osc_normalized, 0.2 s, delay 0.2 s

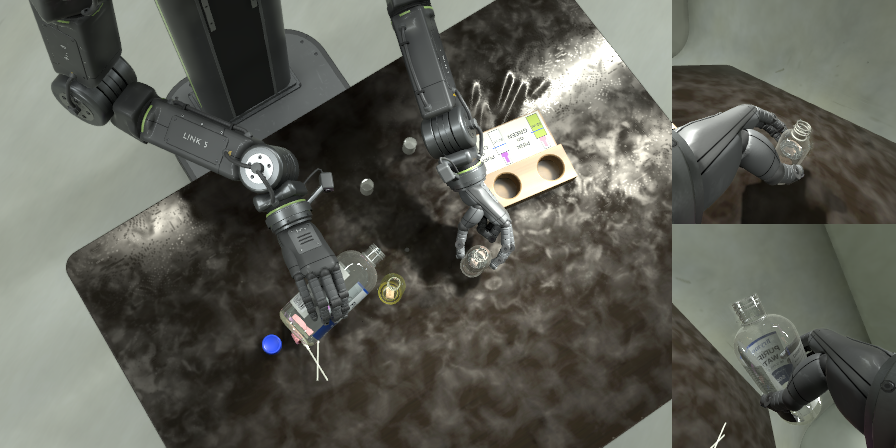R 518 -150 183, 70 -24 -68, 71 6 71, 54, tips 15 6 105, 17 72 105, 3 74 105, -11 74 102, -24 70 92. L 567 96 53, 58 -64 -51, -74 -67 0, 41, tips 13 -12 105, 20 -66 105, 6 -66 106, -8 -35 48, -18 -35 43. Base. Camera 662 -230 1287, -20 13 -97, 54 84 0

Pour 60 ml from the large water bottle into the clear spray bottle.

[0.000, 0.000, 0.000, 0.000, 0.000, 0.000, 0.01, 0.000, 0.000, 0.000, 0.000, 0.000, 0.000, 0.000, 0.000, 0.000, 0.000, 0.000, 0.000, 0.000, 0.000, 0.000, 0.000, 0.000, 0.000, 0.000, 0.000, 0.000, -0.55, 0.002, -0.007, 0.001, 0.000, 0.000, 0.000, 0.000, 0.000, 0.000, 0.005, 0.004, 0.009, -0.001, -0.006, 0.005, 0.000, 0.000, 0.000]
